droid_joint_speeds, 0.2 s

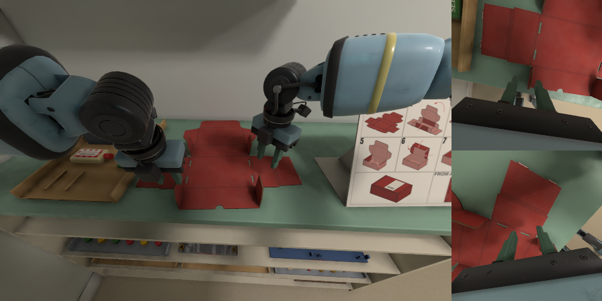R joints 151 19 -119 87 -60 75 -75, 550 -101 72, -1 0 -100, -75 -66 1, 40. L joints 146 41 -101 123 95 -83 83, 455 150 87, 23 0 -97, 2 -100 0, 34. Torso joints 332. Base. Camera 223 4 381, 76 4 -65, 5 -100 0

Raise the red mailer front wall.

[-0.07, -0.17, -0.10, -0.34, 0.11, -0.05, 0.97, 0.27, 0.04, -0.05, -0.01, 0.21, -0.31, 0.05, 0.29, 0.69, -0.001, 0.000, 0.000, 0.00]
